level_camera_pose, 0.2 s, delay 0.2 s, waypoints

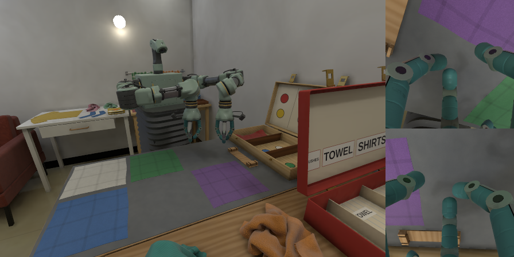R -15 345 831, -1 100 -7, 19 7 98, 26, tips 0 -39 147, 11 6 147, -11 6 147. L 144 344 800, -1 100 -7, -19 -7 -98, 26, tips 0 39 147, 10 -6 147, -10 -6 147. Base. Camera 484, -1 34 94, 100 3 0
R496586458499600493519507598026t500500500i500500500m500500500 L536586450499600493481493402026t500500500i500500500m500500500 B500500500

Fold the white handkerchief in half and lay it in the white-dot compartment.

R496586458498600493519507598026i500499500m501500500 L536586450499600492481492402026 B485468413
